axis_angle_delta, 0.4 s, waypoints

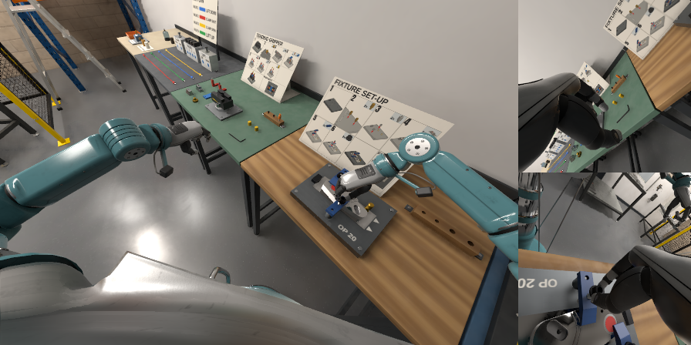R 446 -164 102, 0 0 -100, -25 97 0, 3, tips 16 35 124, 15 61 126, 7 45 63. L 468 310 192, 41 7 -91, -83 45 -34, 24, tips 15 -20 124, 15 -74 125, 6 -44 74. Base. Camera 112 20 574, 60 16 -78, 26 -97 0

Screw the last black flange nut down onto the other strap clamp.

right position: 0.1 -0.1 -0.9; gripper: 0.0; thumb: 0.2 1.5 -0.5; index: 0.2 -1.6 -0.5; middle: 0.0 0.0 0.0
left position: 0.0 0.0 0.0; gripper: 2.4; thumb: 0.0 0.0 0.0; index: 0.0 0.0 0.0; middle: 0.0 0.0 -0.1
base: 0.0 0.0 0.0
